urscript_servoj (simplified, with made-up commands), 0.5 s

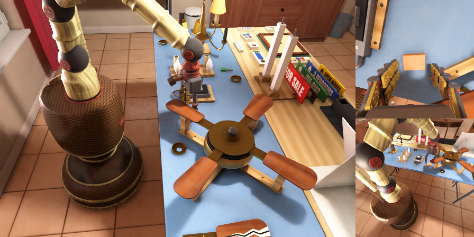R joints 11 2 40 85 1 53 -46, 571 -104 821, 1 0 -100, 57 -82 0, 74. Torso joints 15. Base. Camera 631 -885 1530, -10 71 -70, 99 15 2
servoj([0.1948, 0.0274, 0.6953, 1.4754, 0.0092, 0.9286, -0.8010])
rq_move(112)
set_torso([0.015])
set_base([0.000, 0.000, 0.0000])

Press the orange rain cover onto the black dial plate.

servoj([0.1907, 0.0453, 0.7117, 1.4761, 0.0094, 0.8940, -0.7969])
set_base([0.000, 0.000, 0.0001])
